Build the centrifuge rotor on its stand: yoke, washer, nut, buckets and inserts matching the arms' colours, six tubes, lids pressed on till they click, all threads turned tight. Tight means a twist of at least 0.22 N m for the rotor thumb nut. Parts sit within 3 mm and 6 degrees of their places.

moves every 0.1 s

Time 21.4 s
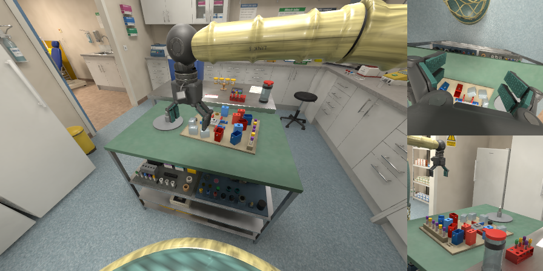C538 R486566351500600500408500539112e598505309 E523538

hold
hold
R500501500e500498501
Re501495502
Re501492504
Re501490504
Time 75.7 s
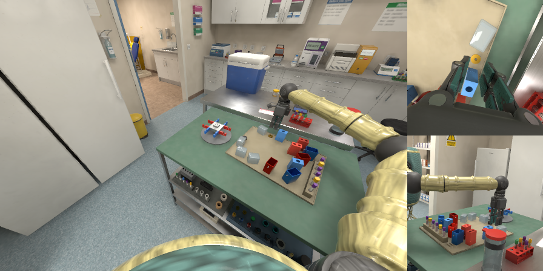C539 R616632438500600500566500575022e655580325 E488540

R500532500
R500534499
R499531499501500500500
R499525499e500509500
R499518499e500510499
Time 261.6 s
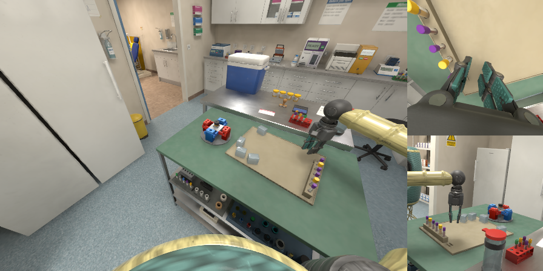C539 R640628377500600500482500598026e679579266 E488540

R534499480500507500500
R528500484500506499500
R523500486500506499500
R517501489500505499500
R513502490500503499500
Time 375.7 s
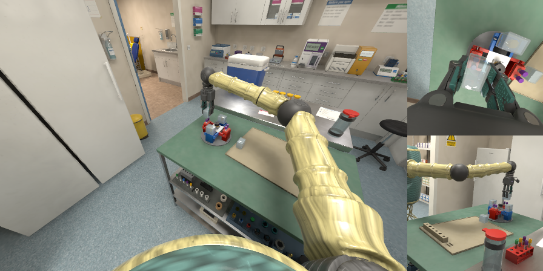C539 R504615455500600501584500445039e588572371 E488540

R498503500
R499502500500500500500
R499501500
R499501499
hold
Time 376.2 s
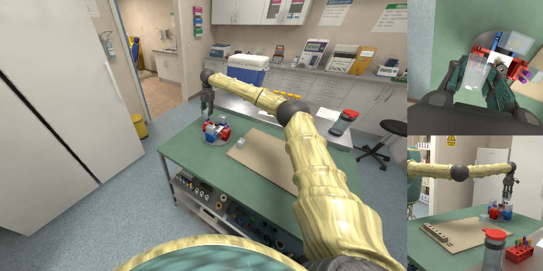C539 R503616455500600500583500444039e588572371 E488540

hold
hold
hold
R501507500499500500500
R502515500498501500500
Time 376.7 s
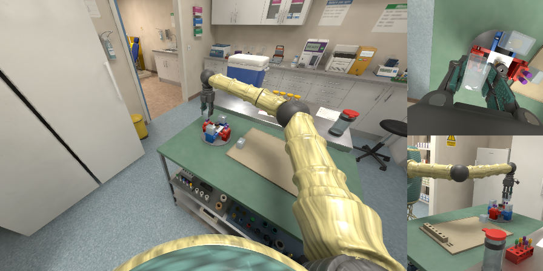C539 R503618455500600499583500444039e588573371 E488540

R501517502495501499500
R499515504491500498500
R497513505489500497500
R496511505490500496500
R498508503
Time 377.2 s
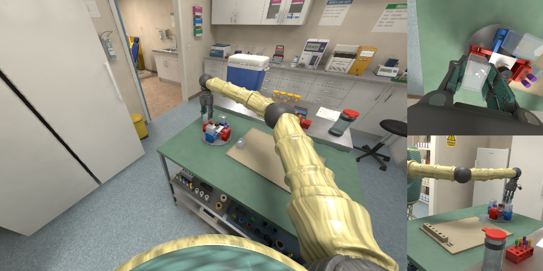C539 R503626458504598483582487445039e577576374 E488540

R500505501498500499500
R501503499500501500500
R500502499
R501502498
R502500497
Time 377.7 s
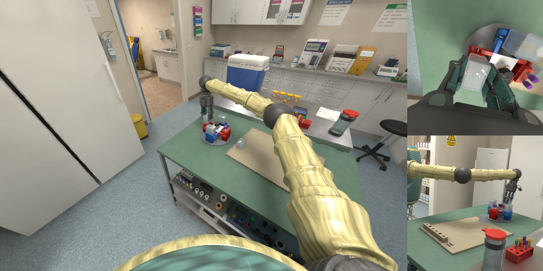C539 R503628457504598483582487444039e576577374 E488540

R503500496502500503500
R503500497504499506500
R503501497505500507500
R502501497504500507500
R500501498502500505500
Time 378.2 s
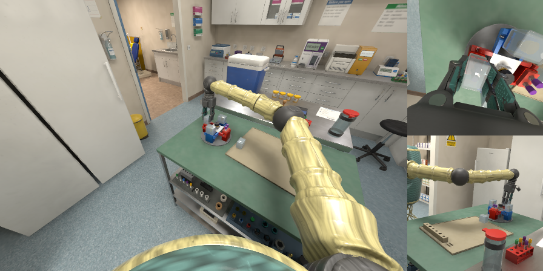C539 R505628456494599490583499444039e586579372 E488540

R497500499501500502500
R496500499503500498500
R497500498505500496500
R498500497506500496500
R499501497506500497500
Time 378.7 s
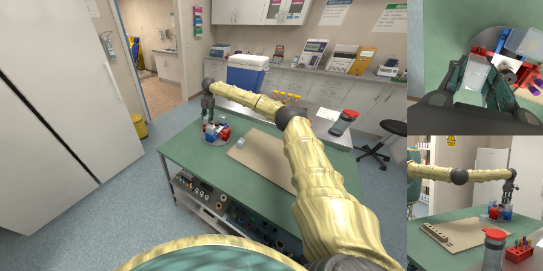C539 R503629455498600497583500444039e588578371 E488540

R500503499503500498500
R500503501e499504501
Re498504500
hold
R500499500
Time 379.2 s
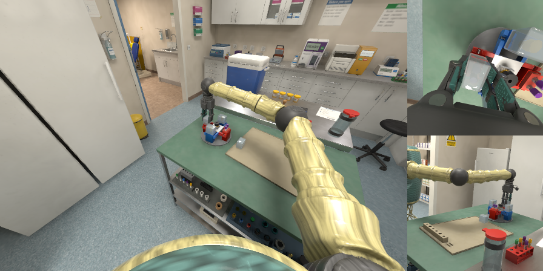C539 R503629455499600499583500444039e588578371 E488540

hold
hold
hold
hold
R501500500
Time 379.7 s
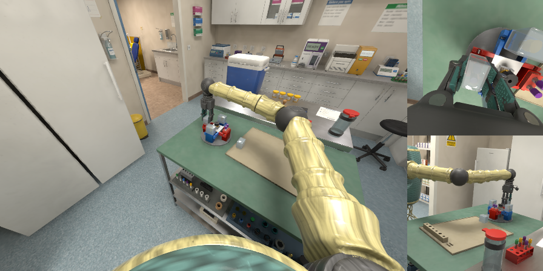C539 R504629455499600499583500444039e588578371 E488540

hold
hold
hold
R499504499501500499500
R499508499
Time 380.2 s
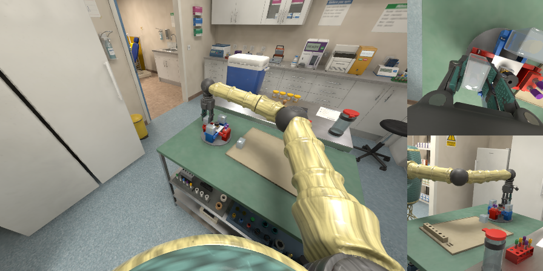C539 R504630455500600500583500444039e588579371 E488540

R500511499
R500515500
R500516500
R500517500
hold
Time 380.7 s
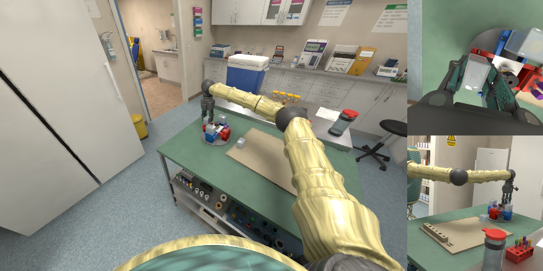C539 R504630456499600500583501444039e589579372 E488540

hold
R500517500
hold
hold
hold
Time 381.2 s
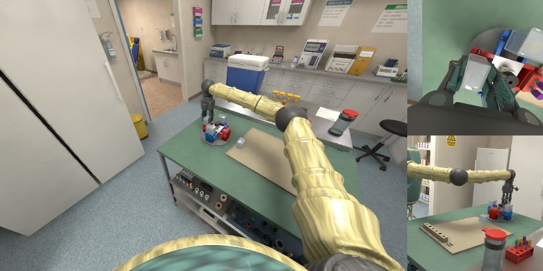C539 R504630456499600500583500444039e589579372 E488540

R500511500
R500505500
R500499500
R500494499
R500493499500500500500
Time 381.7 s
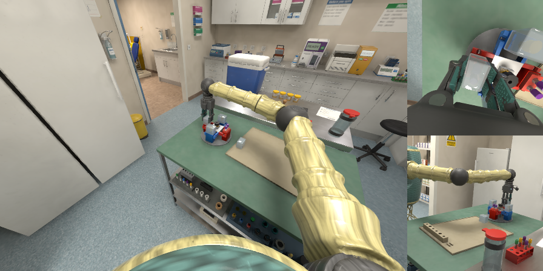C539 R504629455500600499583500444039e589578371 E488540

hold
hold
hold
hold
hold
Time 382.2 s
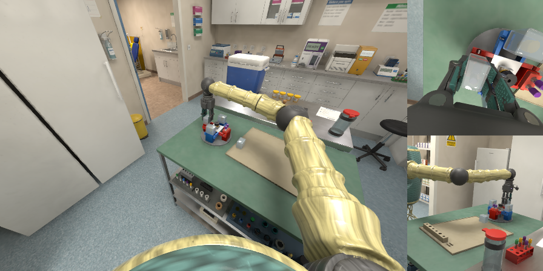C539 R504629455500600499583500444039e589577371 E488540

R499501500500501500500
R499502500500502499500
R499503499500502499500
R500502499
hold
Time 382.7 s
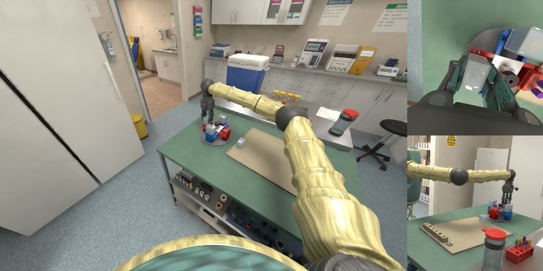C539 R504630455500600500582500443039e588578371 E488540

R500500500500501500510
R500500499500501500503
R500500499500500500506
hold
R499499500
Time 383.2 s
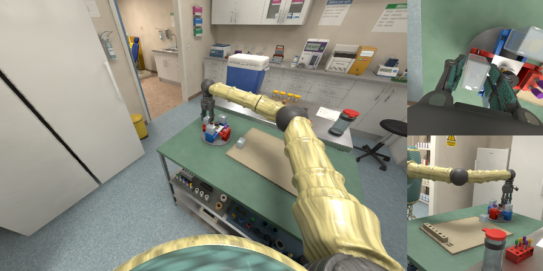C539 R504630455500600500582500442050e589578371 E488540

R499493500
R499485500
R499479499e498494501
R500477499
R502484498
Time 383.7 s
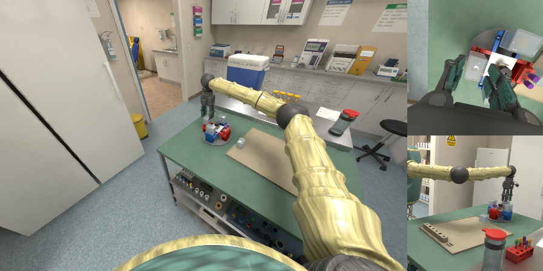C539 R504622455500600500582500442050e588575371 E488540

R505492497
R509498493
R513500490
R518500486
R521500483
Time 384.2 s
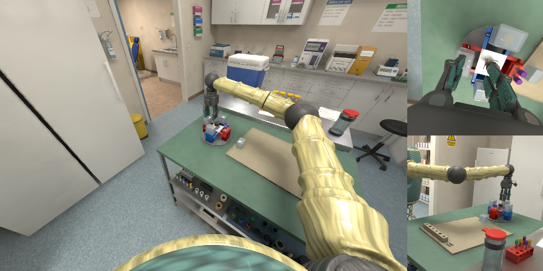C539 R511621450500600500582500442050e596574368 E488540

R527499480
R531499477499501500503
R536499473
R540500470e546505475
R543500468500500500500e546506473
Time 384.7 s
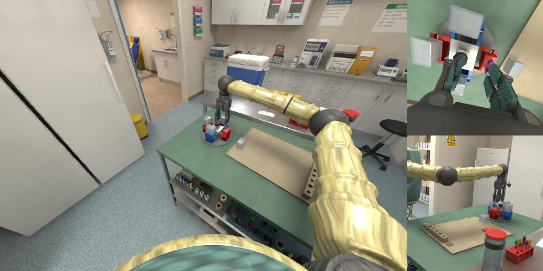C539 R529621436500600500581500442053e617576359 E488540

R544500468
R541501469
R537502472
R532506476
R528509479
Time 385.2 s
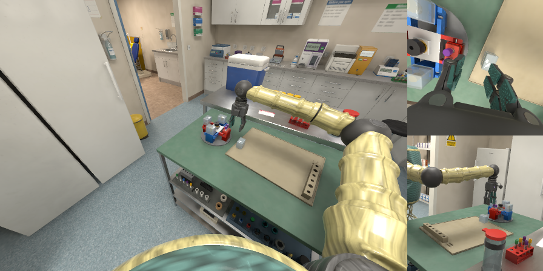C539 R550623422500600500581501442053e638576343 E488540

R523511482
R519511486
R514511490e512507488
R509512492
R505512495
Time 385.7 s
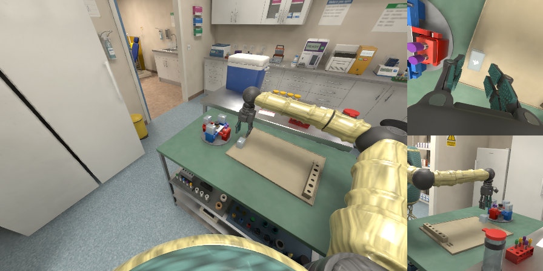C539 R558629415500600500581500442053e646578335 E488540

R502510498
R499508499
R499505500
R499502500
hold
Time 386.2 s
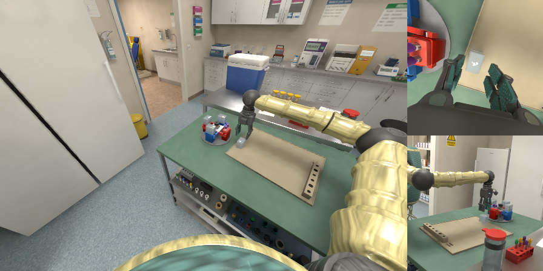C539 R558632415500600500581500442053e647579335 E488540

hold
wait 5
R499507500500499500500
R499517500500498500500
R500529500
R500536500
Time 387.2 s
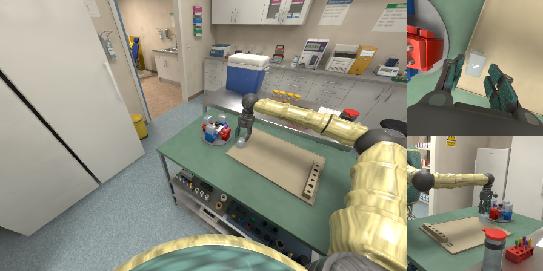C539 R558639415500600500582500443053e647581335 E488540

R500532499501499500500e500514499
R500523499e500511499
R500511499
R499503500
hold
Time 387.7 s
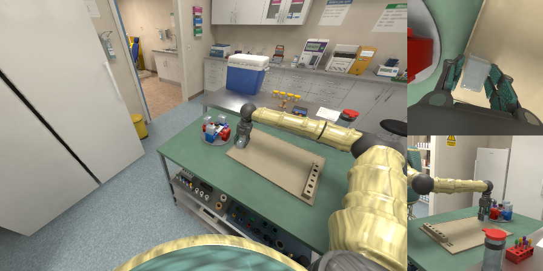C539 R558650416500600500583500444053e647586334 E488540

hold
R500498500500502499500
R499497500500503499471
R499498500500502500500
hold
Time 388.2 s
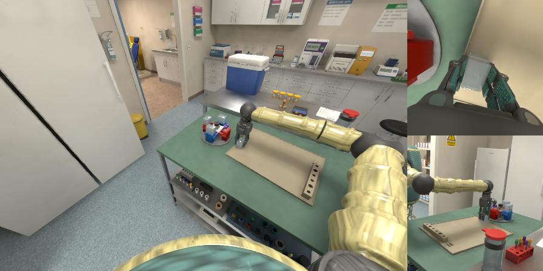C539 R558650416500600500581500441039e647585335 E488540

hold
R499499500
R499493500
R499485500
R499472500
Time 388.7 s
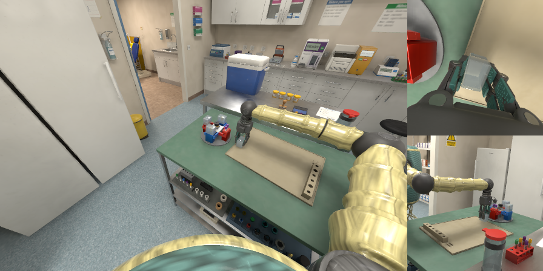C539 R558645416500600500581500441039e647584335 E488540

R498463500
R494457504
R489455508e490488511
R481455515e481488519
R474459520499499500500e474487525
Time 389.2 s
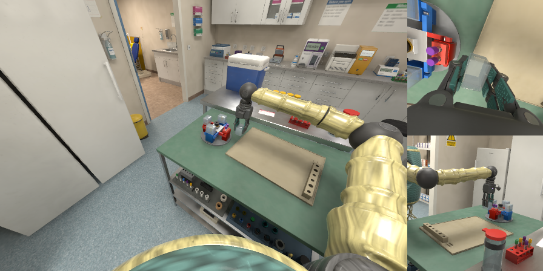C539 R552622420500600500581500441039e642577339 E488540

R467466525500498500500e468489529
R464476526
R469489523501499499500
R476498519501499500500
R484503512
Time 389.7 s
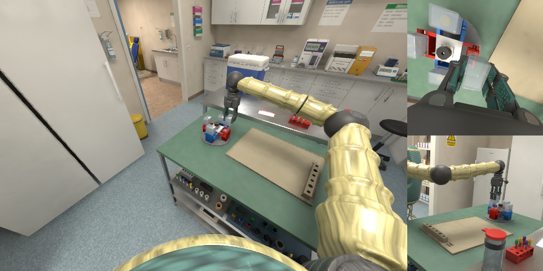C539 R537615432500600500583500444039e627573352 E488540

R491504506500499500500
R496503502
R499502500
R500501499
R500501499
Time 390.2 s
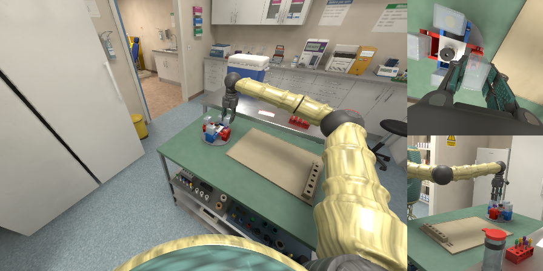C539 R536616433500600500583500444039e624574354 E488540

hold
hold
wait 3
R500500499
hold
hold
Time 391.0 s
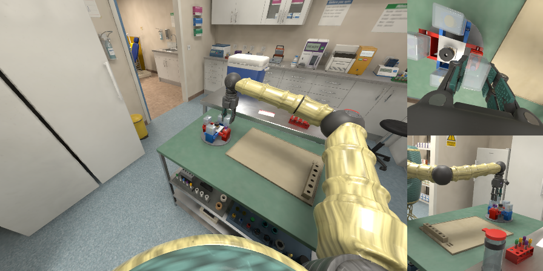C539 R536616433500600500583500444039e624574354 E488540

hold
R499507499
R499515498500500499500
R499517500496500498500
R498514503492500497500
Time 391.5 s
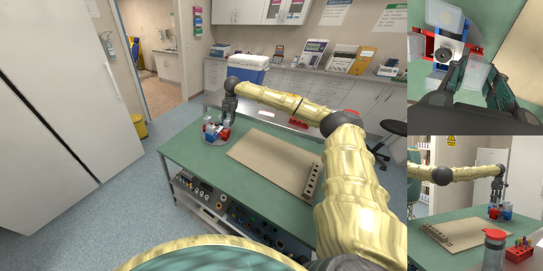C539 R536621433501600498583497444039e623575355 E488540

R497513505489501496500
R496512505490501497500e479508514
R498508503494500498500
R500505501498500499500
R500503500
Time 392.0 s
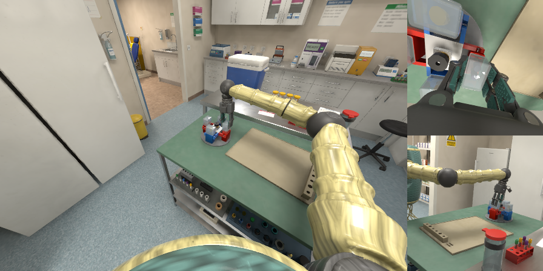C539 R535628435506598484582486445039e616579359 E488540

R499502499
R500501498
R503500497
R503500496502500503500
R503500496504500506500
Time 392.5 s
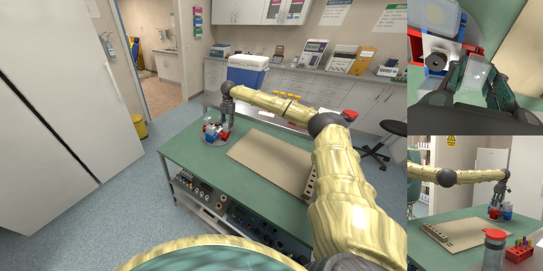C539 R536629434504599485582488445039e618579358 E488540

R503501496505500507500
R502501497504500507500
R500501498502500504500
R497500499501500501500
R496500499503500499500
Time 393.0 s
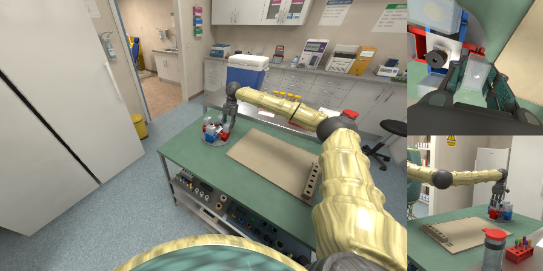C539 R536629433496600491583499444039e624581354 E488540

R497501498505500497500
R498501497506500496500
R498501497505500496500
R498502499503500498500
R499503500
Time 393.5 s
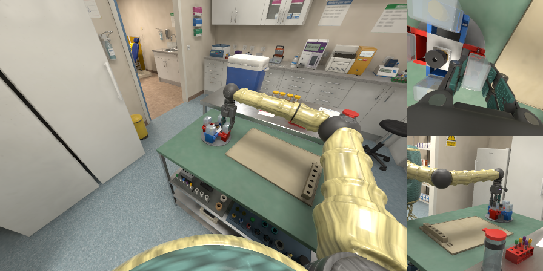C539 R536630432501600500583499444039e625580353 E488540

R500502500
hold
hold
hold
R500504500
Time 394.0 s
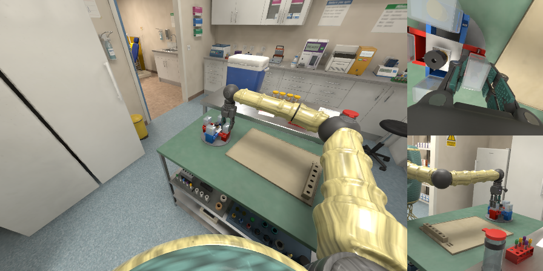C539 R536631433501600500583499444039e625580353 E488540

R500508500
R500510499
R500514499
R500515500
R500516500
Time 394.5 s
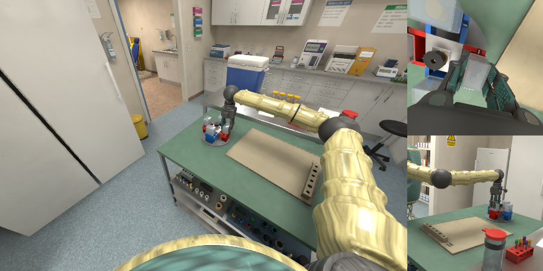C539 R536632433500600501583500444039e625580354 E488540

hold
R500516499
hold
hold
hold
R500510499
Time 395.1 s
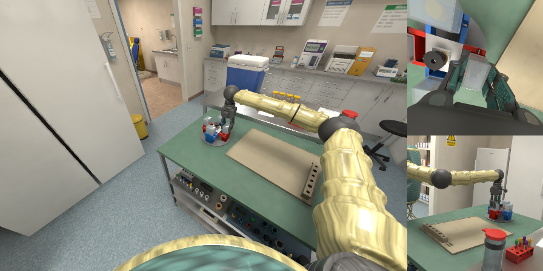C539 R536632433500600501583500444039e625580354 E488540

R500505499
R500499499
R500494499
R500492499
Re499500501
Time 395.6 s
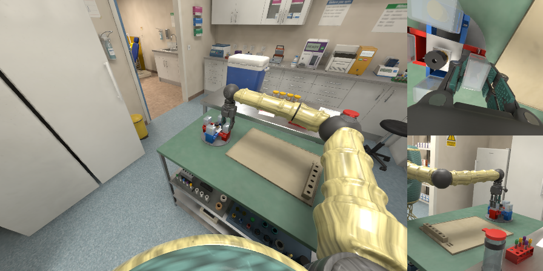C539 R536630433501600500583500444039e625579353 E488540

hold
hold
hold
hold
R499501500500498499500
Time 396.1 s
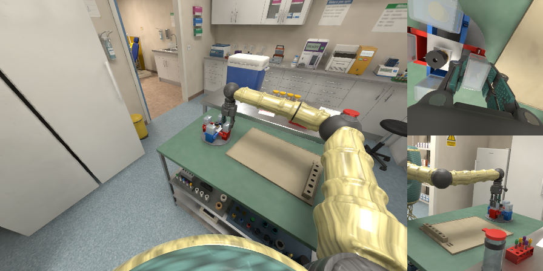C539 R536629433501600500583500444039e625578353 E488540

R499503501500497499500
R500504501
R500503500
hold
R500500499500499500510
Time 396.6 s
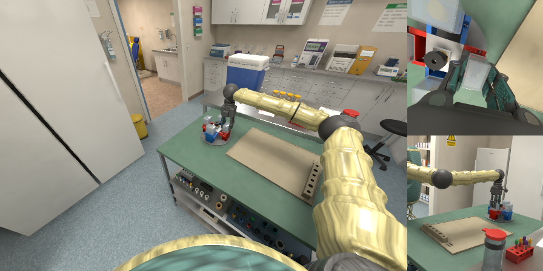C539 R536630433501600500584499445040e625579354 E488540

R500500499500499500503
R500499499500499500506
hold
R499500500
hold
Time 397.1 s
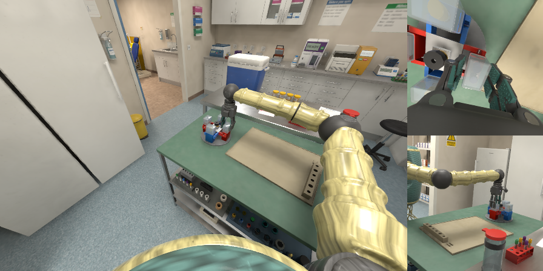C539 R536630433501600500584499446050e625579354 E488540

R499499500
R500495500
R500489500
R499482499
R499477499
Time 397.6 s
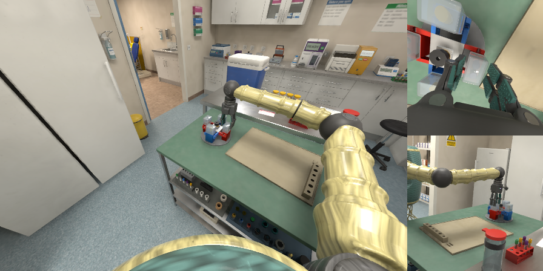C539 R536625433501600500584499446050e625577354 E488540

R499478501
R498479503500500500509e494495504
R496473509
R494464517500500500529
R491456526500501500500
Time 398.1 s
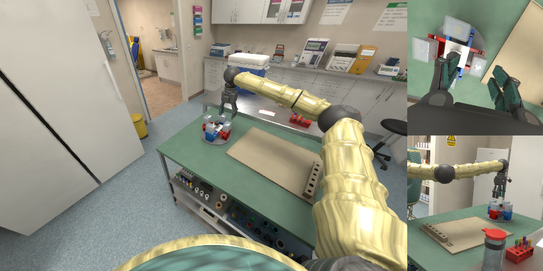C539 R534608439501600500584500446079e621570356 E488540

R488457532500501500529
R486463538500501500500e462484520
R486471541500501500522
R487485538501501500500
R489494531501501500500
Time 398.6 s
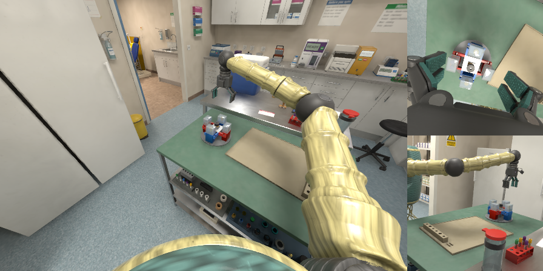C539 R528594458500600499583500445112e601563365 E488540

R492500522501501500500
R495504514
R498506507
R500505502
hold
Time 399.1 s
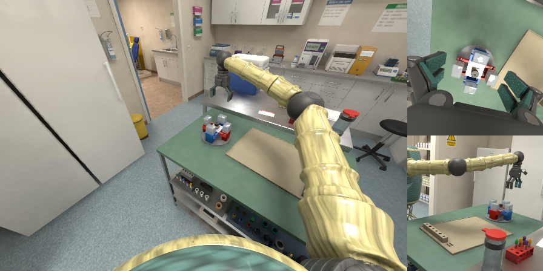C539 R526596464500600500583500444112e594563368 E488540

hold
R499500500
hold
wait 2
R495501498500500500497
R488503495500500500478
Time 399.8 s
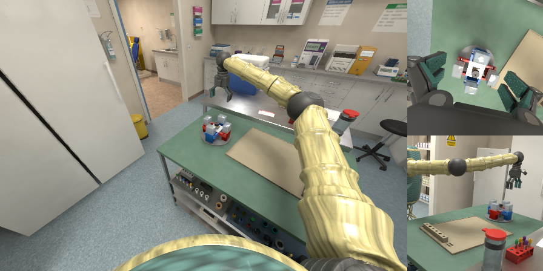C539 R524596464500600500583500444107e593563368 E488540

R478507491
R469510488500500500472
R463513486e488509505
R462516486500500500475
R469518488
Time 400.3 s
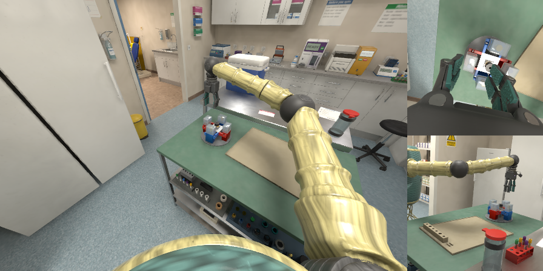C539 R507603457500600500583500444054e589566370 E488540

R478519491
R488519495
R496519498
R499519499
R500518500
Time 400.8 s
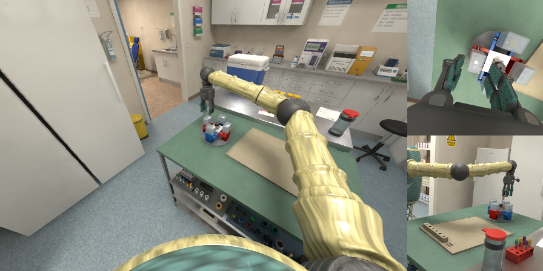C539 R503614455500600500583500444054e587571371 E488540

R500514500
R500511499
R499507499
hold
R499501500
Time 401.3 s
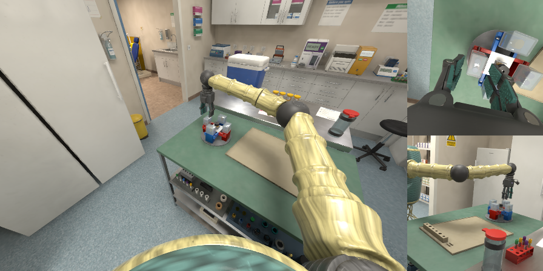C539 R503618455500600500583500444054e588573371 E488540

R500501500
hold
R500500499
hold
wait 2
R501506499
